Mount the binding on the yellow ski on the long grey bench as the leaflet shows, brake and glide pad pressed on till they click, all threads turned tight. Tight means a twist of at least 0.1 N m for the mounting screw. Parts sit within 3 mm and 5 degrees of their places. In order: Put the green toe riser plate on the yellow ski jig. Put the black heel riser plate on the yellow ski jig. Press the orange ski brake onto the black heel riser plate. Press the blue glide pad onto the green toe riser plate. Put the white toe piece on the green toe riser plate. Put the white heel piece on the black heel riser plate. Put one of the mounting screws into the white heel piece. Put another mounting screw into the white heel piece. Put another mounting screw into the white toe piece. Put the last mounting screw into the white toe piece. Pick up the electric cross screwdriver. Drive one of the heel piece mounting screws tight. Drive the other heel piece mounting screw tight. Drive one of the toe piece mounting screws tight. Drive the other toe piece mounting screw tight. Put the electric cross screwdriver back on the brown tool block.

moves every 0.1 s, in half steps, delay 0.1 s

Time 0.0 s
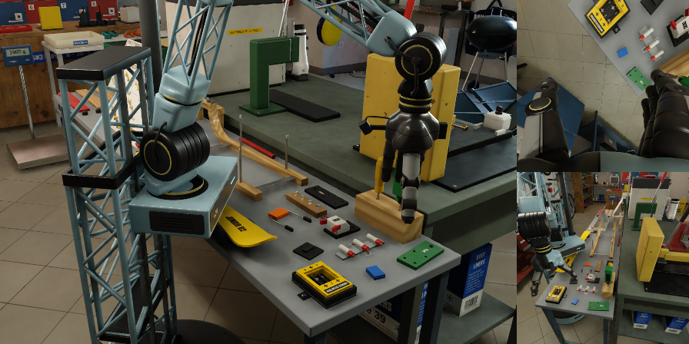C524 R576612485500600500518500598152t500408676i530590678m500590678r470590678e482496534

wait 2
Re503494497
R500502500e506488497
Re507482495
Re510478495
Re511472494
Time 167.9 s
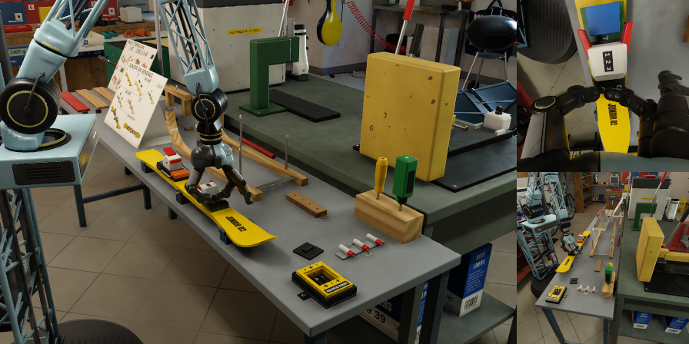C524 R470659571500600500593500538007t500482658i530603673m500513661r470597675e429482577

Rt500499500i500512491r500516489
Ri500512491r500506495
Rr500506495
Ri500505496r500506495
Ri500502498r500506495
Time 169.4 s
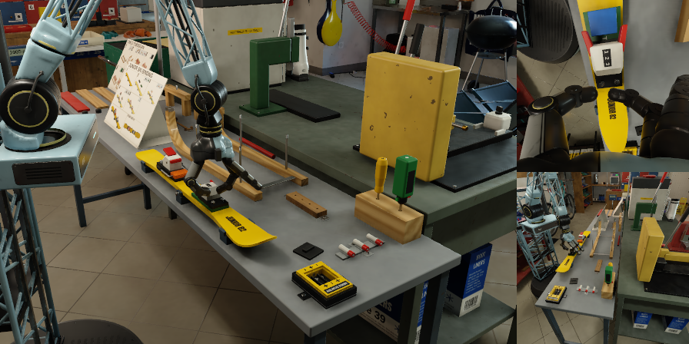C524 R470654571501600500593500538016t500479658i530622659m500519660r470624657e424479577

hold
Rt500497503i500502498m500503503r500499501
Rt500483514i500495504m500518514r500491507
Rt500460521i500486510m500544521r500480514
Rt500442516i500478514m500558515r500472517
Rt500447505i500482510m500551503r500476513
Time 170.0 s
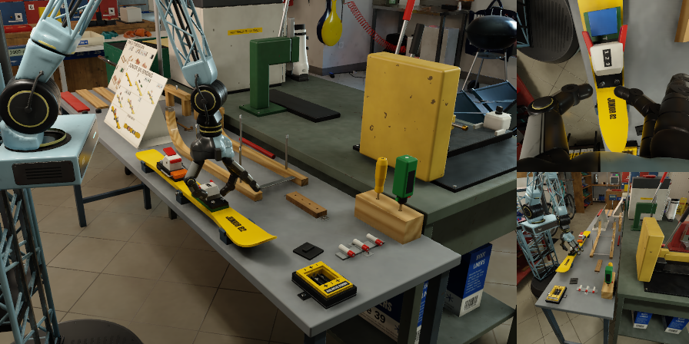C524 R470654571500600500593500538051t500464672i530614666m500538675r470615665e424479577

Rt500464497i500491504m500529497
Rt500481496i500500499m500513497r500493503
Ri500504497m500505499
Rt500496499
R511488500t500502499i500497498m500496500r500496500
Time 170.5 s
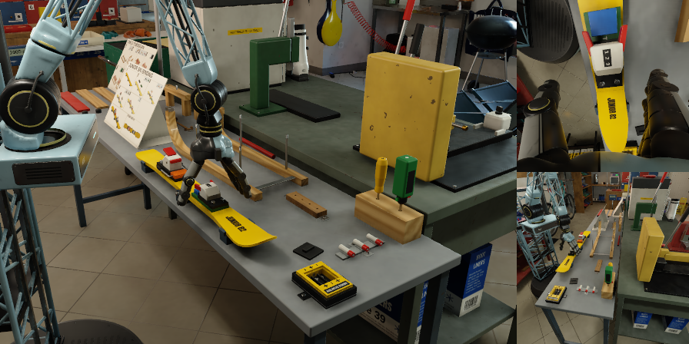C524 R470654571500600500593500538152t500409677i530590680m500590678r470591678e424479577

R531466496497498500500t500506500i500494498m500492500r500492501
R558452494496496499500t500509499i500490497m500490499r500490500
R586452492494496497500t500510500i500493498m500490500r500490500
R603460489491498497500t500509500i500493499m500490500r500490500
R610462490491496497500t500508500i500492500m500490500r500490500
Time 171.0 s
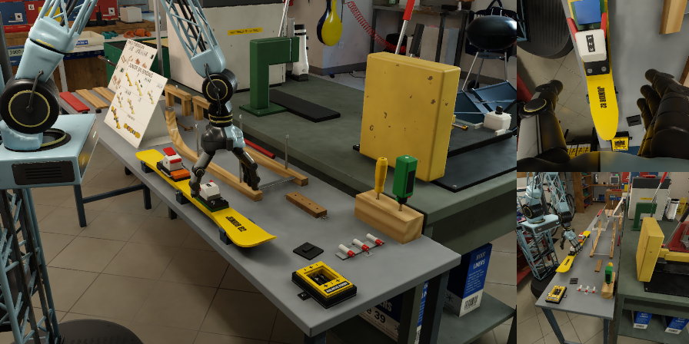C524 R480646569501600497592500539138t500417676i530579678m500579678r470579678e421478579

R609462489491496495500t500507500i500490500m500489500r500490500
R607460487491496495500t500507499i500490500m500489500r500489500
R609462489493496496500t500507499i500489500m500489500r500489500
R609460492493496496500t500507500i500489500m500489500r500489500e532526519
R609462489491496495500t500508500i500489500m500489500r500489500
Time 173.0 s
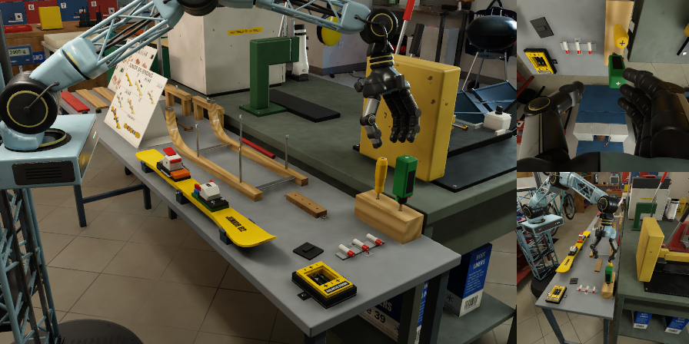C524 R589607558515595473586501551062t500455676i530541678m500541678r470541678e465522583

R538554497496498496500
R517542497
hold
hold
hold
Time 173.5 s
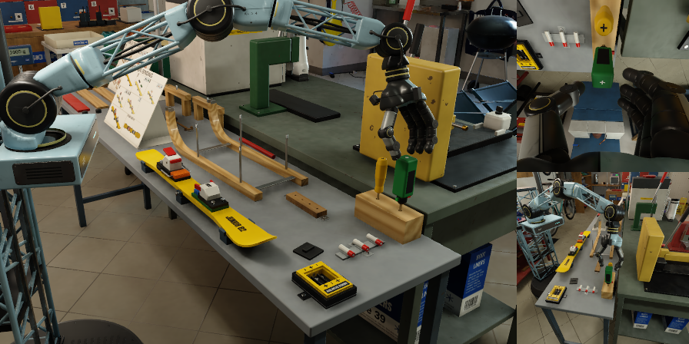C524 R599615557517594471585501552062t500456676i530542678m500541678r470541678e472535581

hold
hold
R501520499501498499500
R503544494
R504562493500498500500
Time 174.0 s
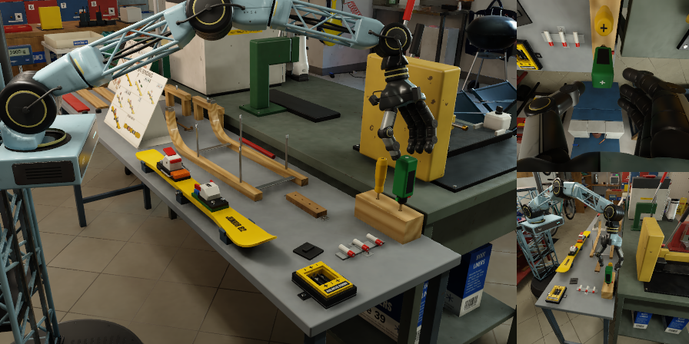C524 R598616557518594471585500553062t500456676i530542678m500541678r470541678e472535581

R503564494
R501560499
R499554499
R500546500
R500534500
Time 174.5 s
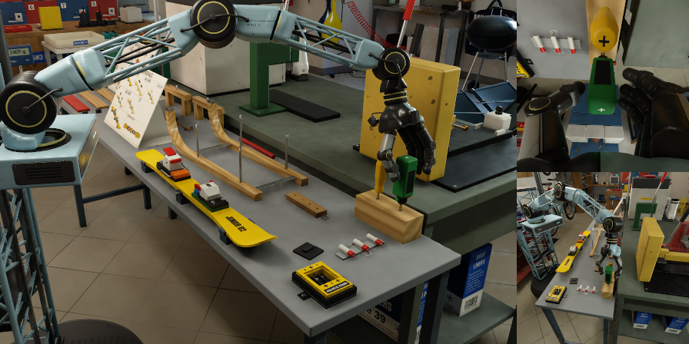C524 R599631556518594471585500553062t500456676i530542678m500541678r470541678e474540581

R500518500
hold
hold
hold
Rt500503500i500496500m500497500r500497500
Rt500505500i500495500m500495500r500495500
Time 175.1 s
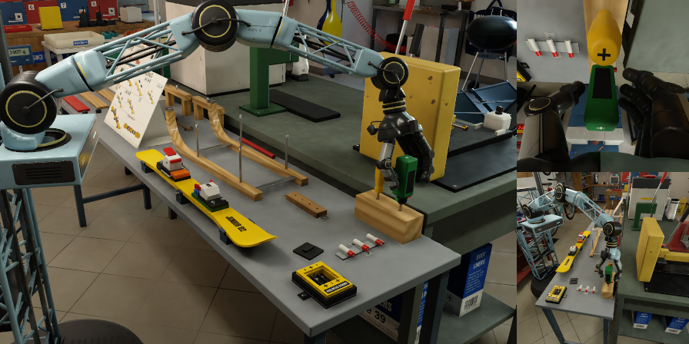C524 R599636556518594471585500553062t500456676i530541678m500541678r470541678e475542582

Ri500495500
Rt500505500i500495500m500495500r500495500
Rt500505500i500495500m500495500r500495500
Rt500505500i500495500m500495500r500495500
Rt500505500i500495500m500496500r500495500
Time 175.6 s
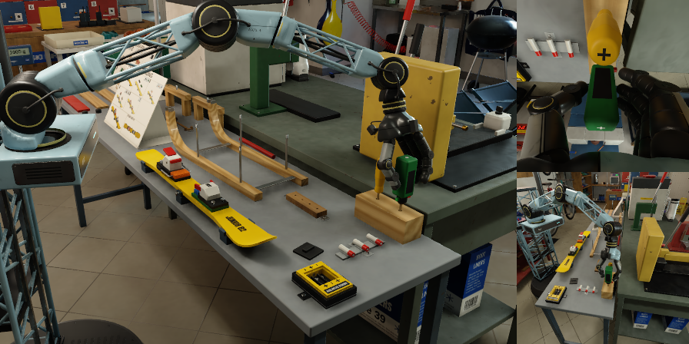C524 R599636556518594471585500553048t500462676i530534678m500534678r470534678e475542582

Rt500505500i500495500m500496500r500495500
Rt500505500i500495500m500496500r500495500
Rt500501500i500495500m500496500r500495500
Rt500499500i500495500m500501500r500496500
Ri500499500m500501500r500496500
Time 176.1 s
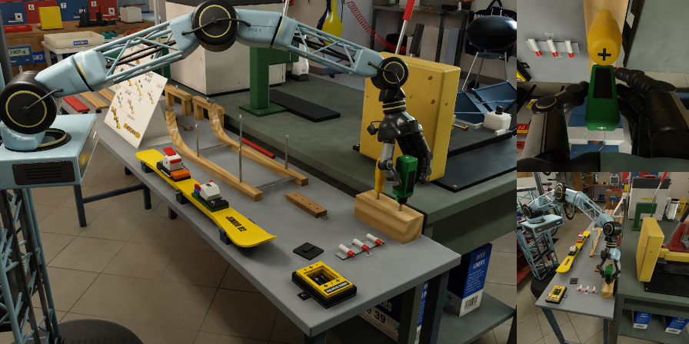C524 R599636556518594471585500553040t500466676i530528678m500529678r470527678e475542582

Rr500496500
Rr500496500
Rr500496500
Rr500496500
Rr500496500
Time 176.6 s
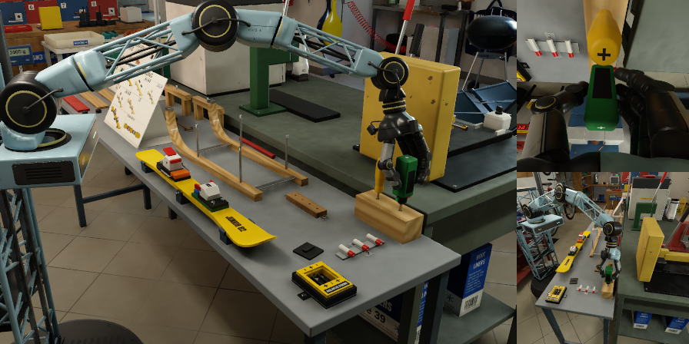C524 R599636556518594471585500553042t500465676i530528679m500530678r470521678e475542582

Rr500496500
Rr500496500
Rr500496500
Rr500496500
Rr500496500
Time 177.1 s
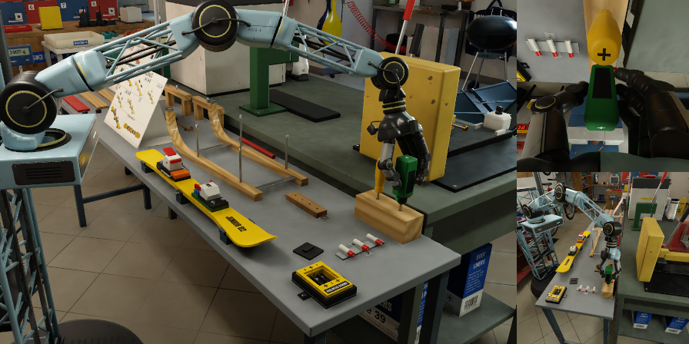C524 R599636556518594471585500553042t500465676i530528679m500530678r470515678e475542582

Rr500495500
Rr500495500
Rr500495500
Rt500504499i500497499m500498500r500499500
Rt500511497i500494498m500495499r500497498
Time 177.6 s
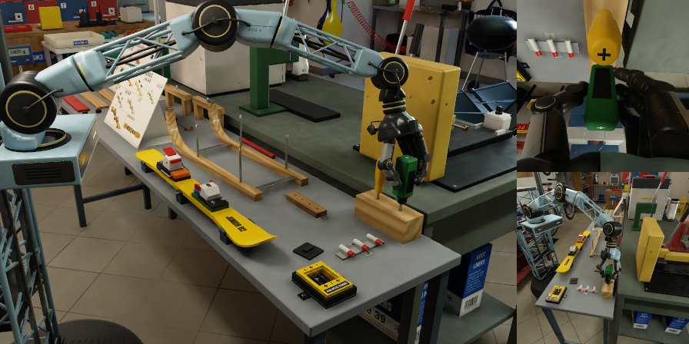C524 R599636556518594471585500553042t500465676i530527679m500530678r470509678e475542582

Rt500513497i500493498m500494499r500496498
R500488500t500513497i500492498m500494499r500496498
R500468500t500514496i500490497m500492498r500496498
R500448500t500516495i500488497m500490497r500496498
R500438500t500519494i500487496m500488497r500495498
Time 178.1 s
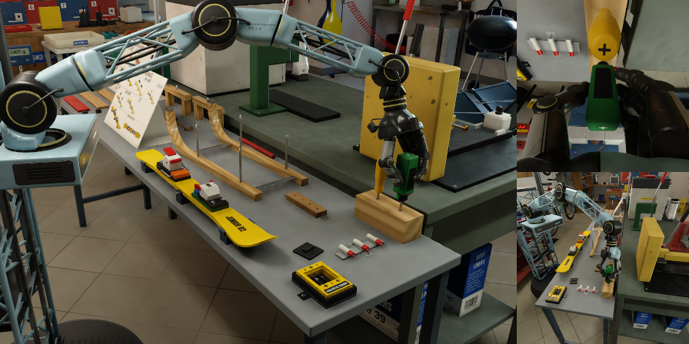C524 R599633556518594471585500553037t500469675i530527678m500529678r470506676e474541581

R500436500t500521492i500485495m500487496r500495497
R500440500t500523491i500484495m500486496r500494497
R500440500r500495498
R497446500r500496499
R499464501
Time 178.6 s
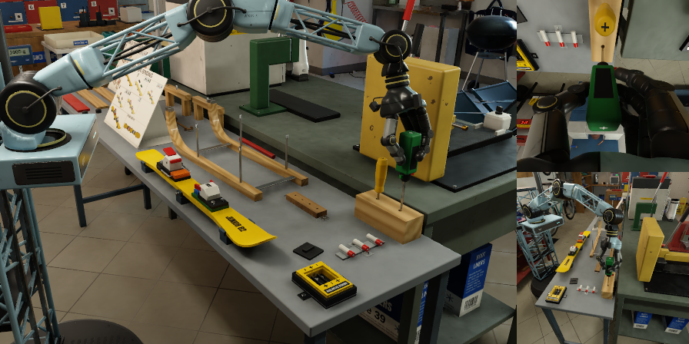C524 R599618556518594471585500553036t500470675i530527678m500529678r470504675e472536580

R500482500
hold
hold
R499498501
R497492503
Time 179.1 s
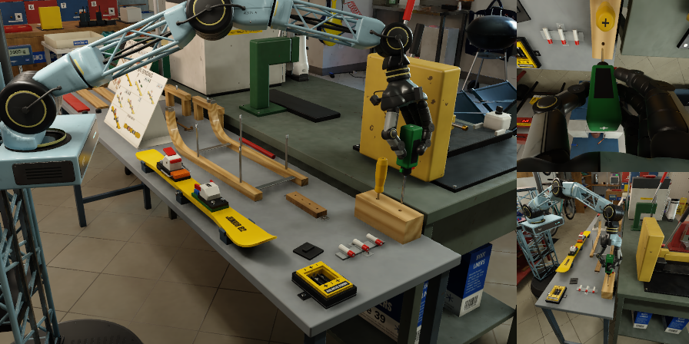C524 R599615556518594471585500553036t500470675i530527678m500529678r470505675e472534580

R483470509500504500500
R467446518501508499500
R436442536501512499500
R411460549500516500500e434410559
R399478559500518500500
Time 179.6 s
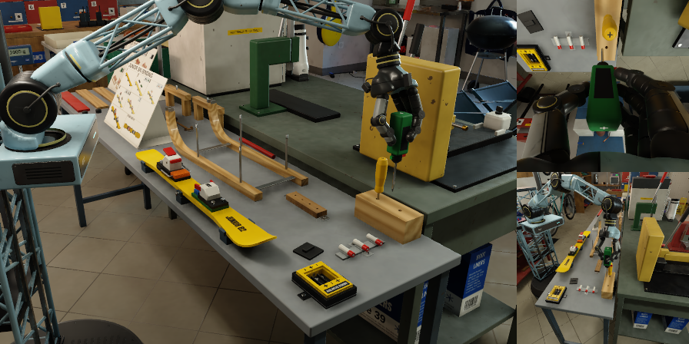C524 R590606561517594471588499548036t500470675i530527678m500529678r470505675e466525583

R395482561499518501500t500522492m500485495r500497499
R393482559499518501500
R396484559500520503500
R395484561501520501500
R396484559501518501500
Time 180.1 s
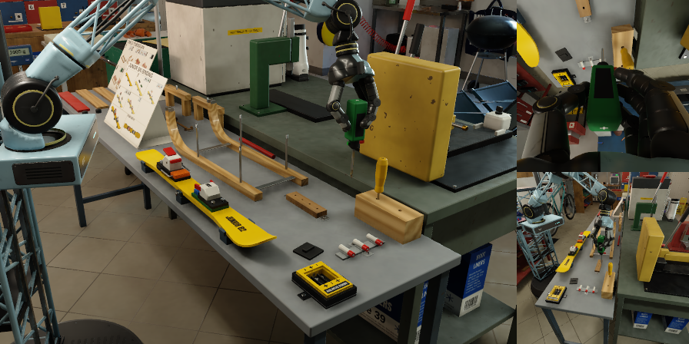C524 R564602575513594468594498534036t500470675i530527678m500529678r470505676e447504598

R395482558499518501500
R396484559499520501500
R398486561500520503500
R396484559500518503500e426462530
R396482559500518503500
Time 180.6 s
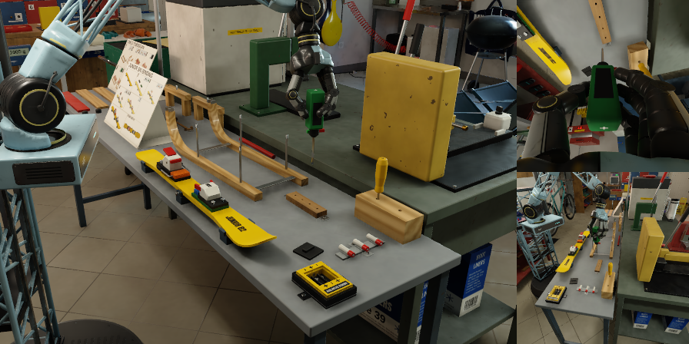C524 R538599590508594467598498518036t500470675i530527678m500529678r470505676e428491606

R395484561499518501500r500498499
R396484559499520501500
R396484559500520500500
R398484561501518501500
R396484559500518503500
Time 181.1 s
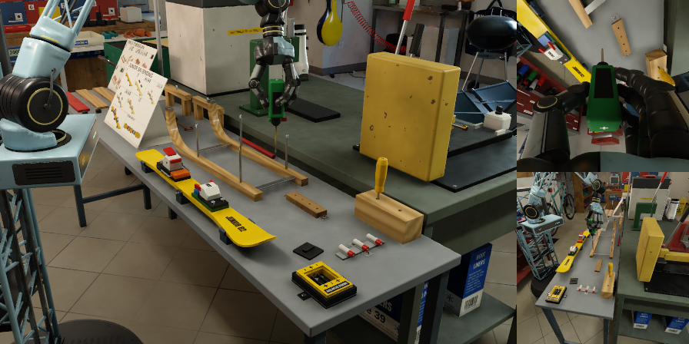C524 R512596605504594466600497503036t500470675i530527678m500529678r470505675e408481610

R396484559499518501500
R398484561499520501500
R396484562500520500500
R396484559500518503500i500483494m500484495r500499500
R396484559500518503500
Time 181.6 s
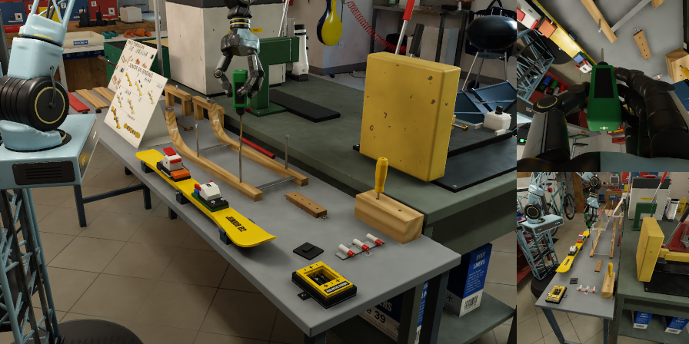C524 R486592619499594466599496487036t500470675i530527678m500529678r470505675e392474608

R398484561500518503500e447484489
R398484561500520500500e449484488
R396484559500520500500e453484486
R396484559500518500500
R396490559500518503500
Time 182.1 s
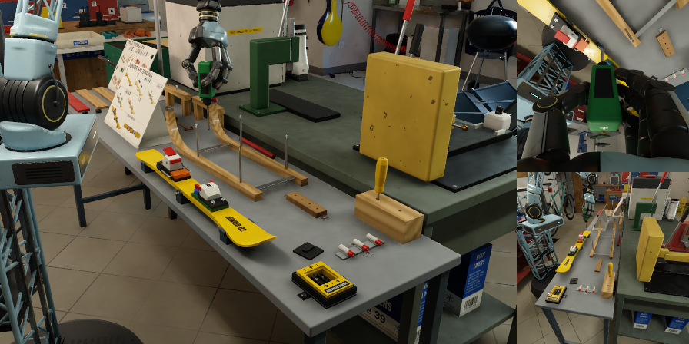C524 R460589634494594467596496471036t500470675i530527678m500529678r470505676e378469604

R396498562500518503500
R399510559499518501500
R406532555500518500500
R414556549501518501500
R436582536501516501500
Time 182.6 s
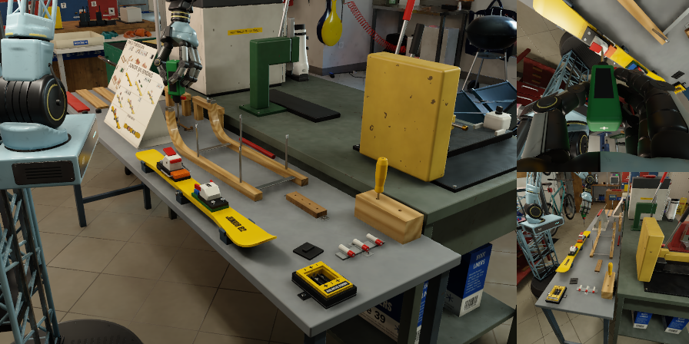C524 R435592648489594468590496457036t500470675i530527678m500529678r470505676e370467602

R458600524501512501500
R482604511500510500500e506532571
R496592504
R500556500501504501500
R501520499
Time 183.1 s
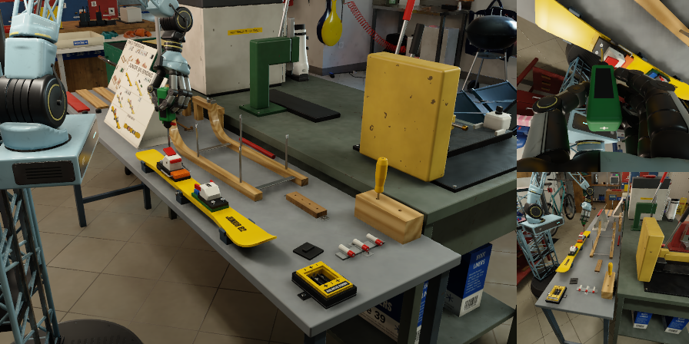C524 R427616652486594468586496450036t500470675i530527678m500529678r470505676e370474617

hold
hold
hold
hold
R498506496500500497500
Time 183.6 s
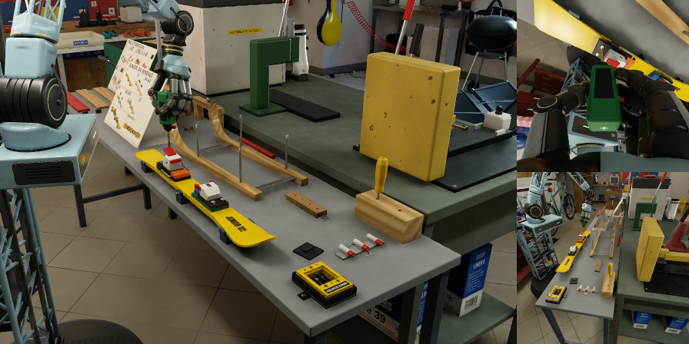C524 R427617652485594469586497449036t500470675i530527678m500529678r470505676e371475618

R496514496
R496516496
R499514499
R501512499
R500512500r500499500
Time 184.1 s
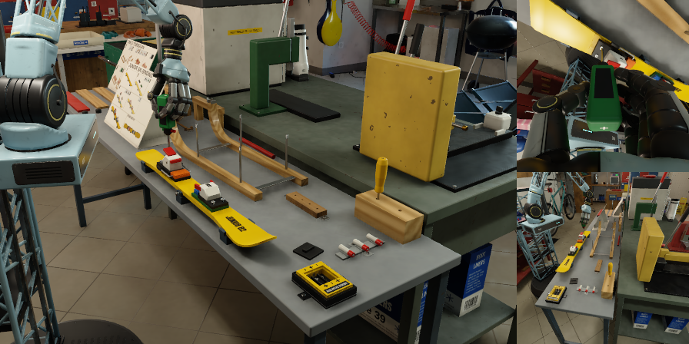C524 R427620652486594469586496449036t500470675i530527678m500529678r470505676e371475620

R499518499
R499522499
Ri500485496m500487497r500492496
R500520497
hold
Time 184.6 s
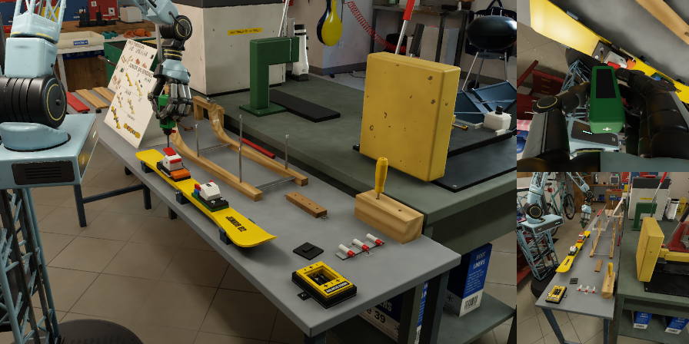C524 R427621652486594470586496449036t500472674i530528678m500531677r470505675e372476620

R498520496
hold
R498520496
R498520496
hold
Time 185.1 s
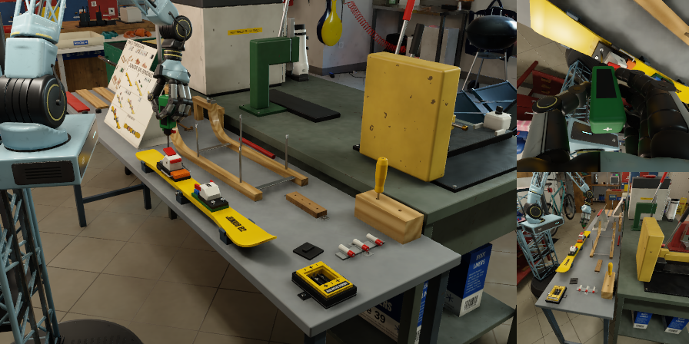C524 R427621652487594470586496449035t500472673i530528678m500531677r470504675e371476620

R498520496
hold
R497520497
R498520496
R500520494
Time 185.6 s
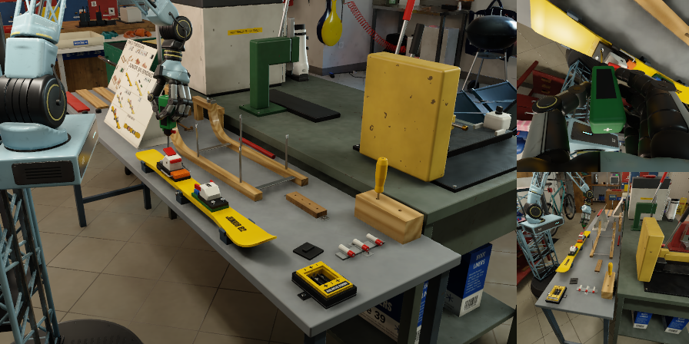C524 R427621652487594470586496449036t500472673i530528678m500531677r470503675e372476620

hold
R498520496
R498520496
R498516496
hold
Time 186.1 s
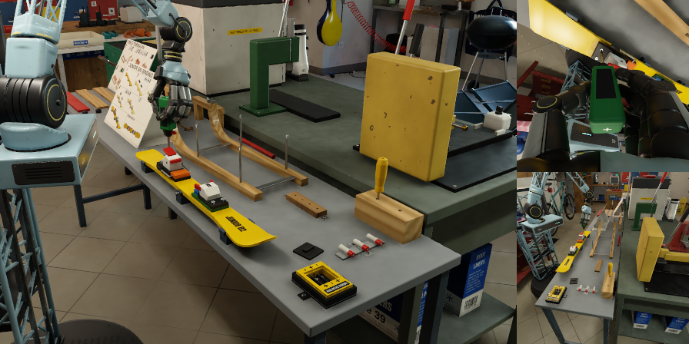C524 R427622652487594470586496449036t500472674i530528678m500531677r470503675e372476621

hold
R500518497
hold
hold
R498516496
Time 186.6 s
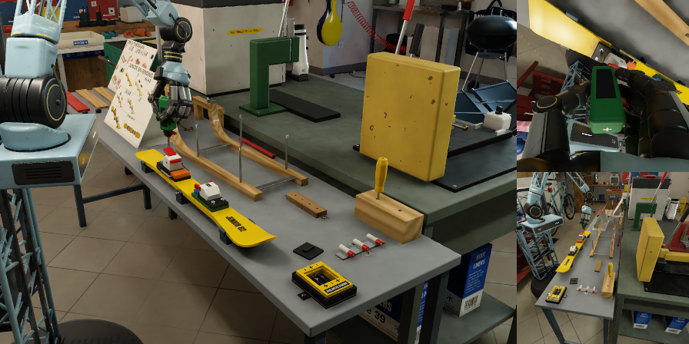C524 R427622652487594470586496449036t500472674i530528678m500531677r470503675e372476621

hold
hold
hold
hold
hold
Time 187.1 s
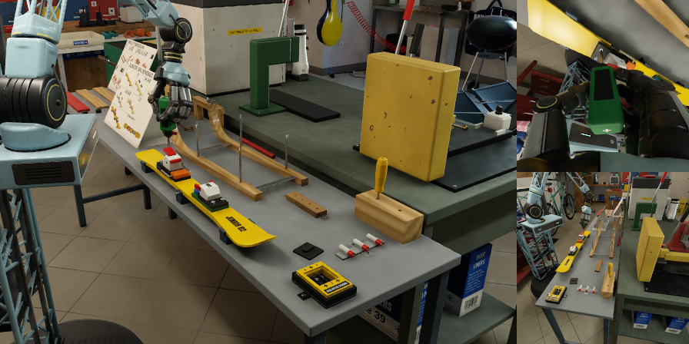C524 R427623652487594470587496450036t500472674i530526677m500531677r470504675e372476621

hold
hold
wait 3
R497496497
R496480496
R485472489499510499500
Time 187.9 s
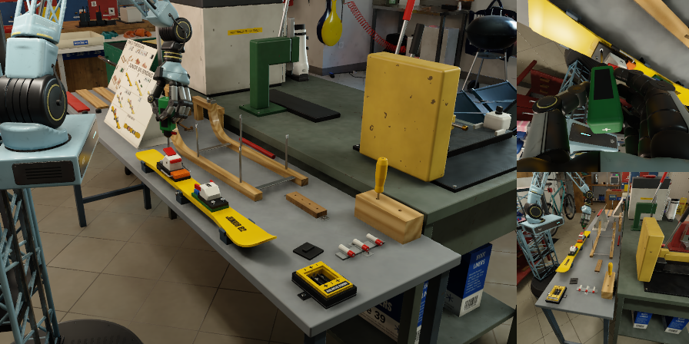C524 R426622652487594470587496450037t500471675i530526678m500531677r470503674e371476620

R475466483500514497500
R467464480498516496500
R470478483498516496500
R481496491
R493498496500504500500
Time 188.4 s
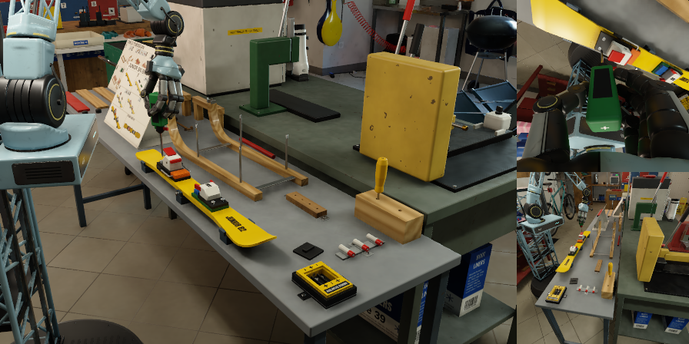C524 R420617648487595471581493441037t500470675i530525678m500530678r470502674e368472613

Rr500497499
hold
R500500500
hold
hold
R501500499
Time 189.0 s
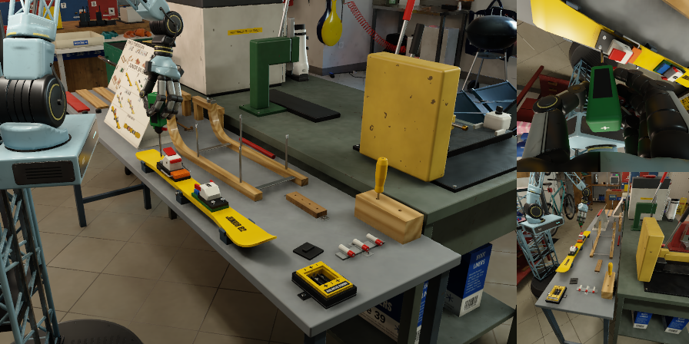C524 R420617648486595471580493441037t500470675i530525678m500531678r470502674e368471612

hold
hold
hold
R500506503
R502512504501500501500
R500514503
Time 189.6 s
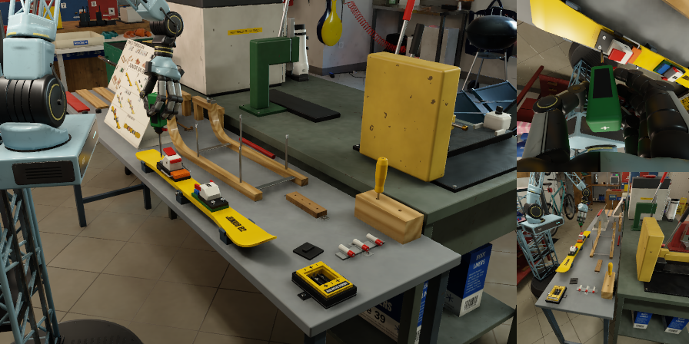C524 R420618648486595471580494441037t500470675i530525678m500531678r470502674e368471613

R500510500
R500510497
R500512497
R501514499501500499500
R499514499
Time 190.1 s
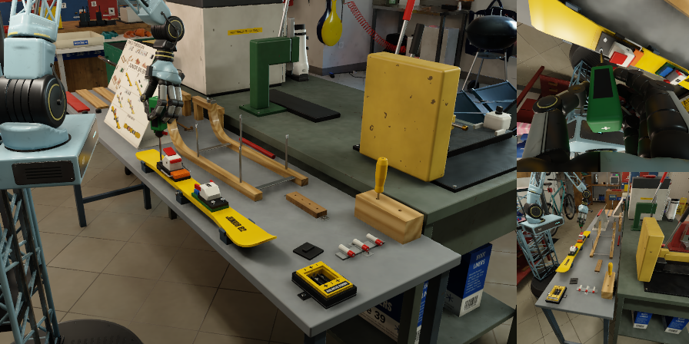C524 R420621648486595472580494441037t500471675i530526678m500531678r470502674e369473615

R499514499
R499514499
hold
R497514497
R497516497
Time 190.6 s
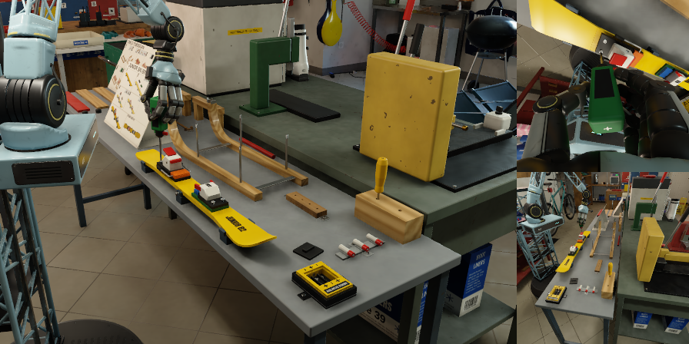C524 R420621648486595472580494441036t500472674i530526678m500532677r470502674e369473615

hold
hold
hold
R498516496
hold
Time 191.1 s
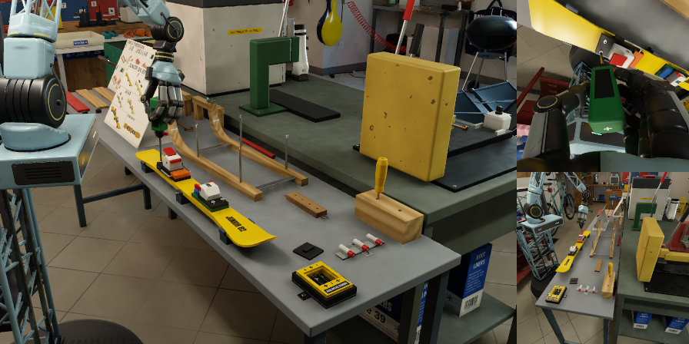C524 R420622648486595472580494441036t500472674i530527678m500532677r470502674e369473615

hold
R497516497
hold
hold
hold
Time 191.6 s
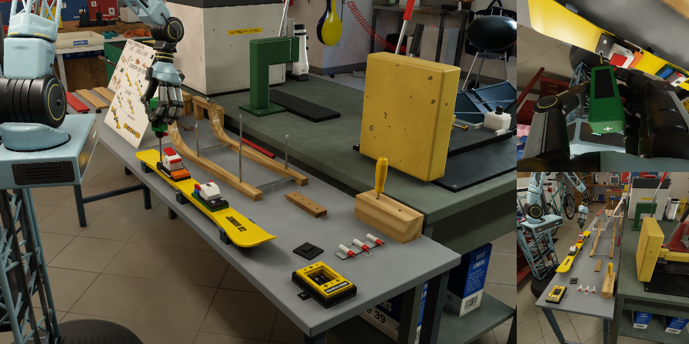C524 R420622648486595473580494441036t500472674i530527678m500532677r470502674e369473615

R497516497
hold
hold
R497516497
hold
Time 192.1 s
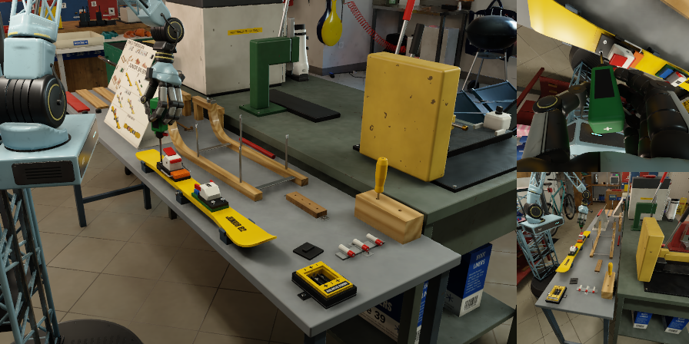C524 R420622648486595473580494441036t500472674i530527678m500532677r470502674e369473615

hold
hold
hold
hold
hold
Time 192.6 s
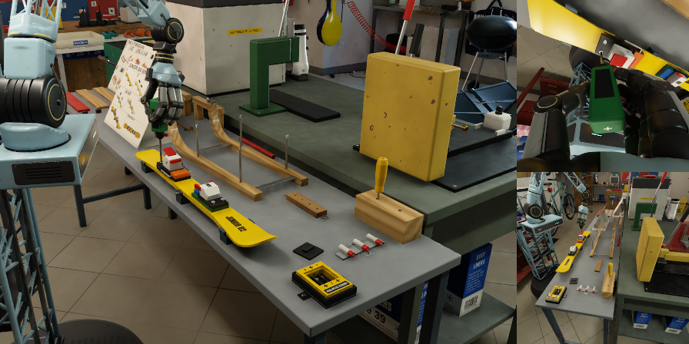C524 R420623648486595472580494441036t500472674i530526678m500532677r470502674e369473616

R499512499
hold
hold
hold
hold
hold
